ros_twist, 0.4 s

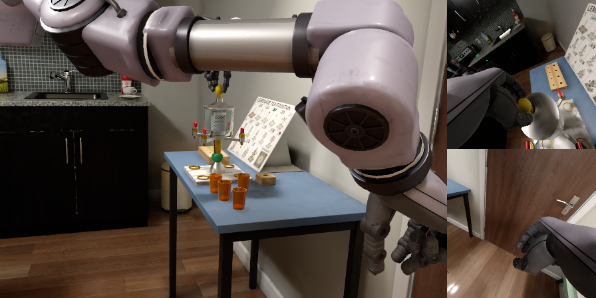R 467 -707 236, 3 26 -96, 100 2 4, 19, tips 14 30 125, 22 64 125, 5 63 125, -11 40 66, -27 38 60. L 630 403 333, 0 0 -100, 33 -95 0, 39, tips 16 -20 125, 23 -74 126, 5 -74 126, -11 -40 66, -27 -38 60. Base. Camera 160 -1033 440, 32 92 -21, 95 -32 3

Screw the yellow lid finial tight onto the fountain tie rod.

right_twist: {linear: {x: 0.000, y: 0.000, z: 0.000}, angular: {x: 0.00, y: 0.00, z: 0.00}}
right_gripper: {position: 0.019}
right_thumb: {thumb_x: 0.000, thumb_y: 0.000, thumb_z: 0.000}
right_index: {index_x: 0.000, index_y: 0.000, index_z: 0.000}
right_middle: {middle_x: 0.000, middle_y: 0.000, middle_z: 0.000}
right_ring: {ring_x: 0.000, ring_y: 0.000, ring_z: 0.000}
right_little: {little_x: 0.000, little_y: 0.000, little_z: 0.000}
left_twist: {linear: {x: 0.001, y: 0.000, z: 0.001}, angular: {x: 0.00, y: 0.00, z: -0.01}}
left_gripper: {position: 0.026}
left_thumb: {thumb_x: -0.002, thumb_y: -0.015, thumb_z: 0.000}
left_index: {index_x: -0.003, index_y: 0.019, index_z: 0.000}
left_middle: {middle_x: 0.000, middle_y: 0.013, middle_z: 0.000}
left_ring: {ring_x: 0.000, ring_y: 0.000, ring_z: 0.000}
left_little: {little_x: 0.000, little_y: 0.000, little_z: 0.000}
cmd_vel: {linear: {x: 0.000, y: 0.000}, angular: {z: 0.000}}
